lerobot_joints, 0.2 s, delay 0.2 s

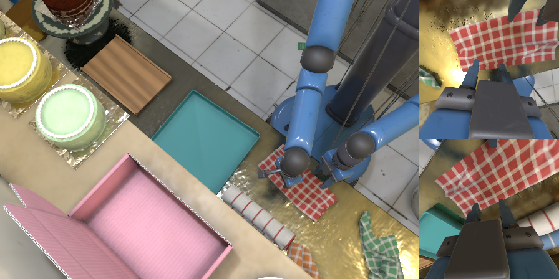R joints -28 28 64 0 -92 -127, 536 27 884, -1 -1 -100, 42 91 -1, 44. L joints -15 -8 108 -2 -78 -11, 455 121 884, 36 -6 -93, -43 -90 -11, 44. Torso joints 776. Base. Camera 863 78 2078, -20 -26 -94, -69 73 -5
{"right_j1.pos": -28.2, "right_j2.pos": 27.8, "right_j3.pos": 63.8, "right_j4.pos": -0.3, "right_j5.pos": -92.3, "right_j6.pos": -127.2, "right_grip.pos": 47, "left_j1.pos": -15.4, "left_j2.pos": -8.1, "left_j3.pos": 107.8, "left_j4.pos": -2.1, "left_j5.pos": -78.3, "left_j6.pos": -11.1, "left_grip.pos": 47, "t1.pos": 775.6, "forward.pos": 0.0, "left.pos": 0.0, "turn_left.pos": 0.0}

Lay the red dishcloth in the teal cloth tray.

{"right_j1.pos": -30.2, "right_j2.pos": 31.9, "right_j3.pos": 56.3, "right_j4.pos": -0.4, "right_j5.pos": -88.9, "right_j6.pos": -137.5, "right_grip.pos": 47, "left_j1.pos": -22.2, "left_j2.pos": -9.1, "left_j3.pos": 106.9, "left_j4.pos": -5.8, "left_j5.pos": -72.6, "left_j6.pos": 10.1, "left_grip.pos": 47, "t1.pos": 775.6, "forward.pos": 0.0, "left.pos": -0.1, "turn_left.pos": 0.0}
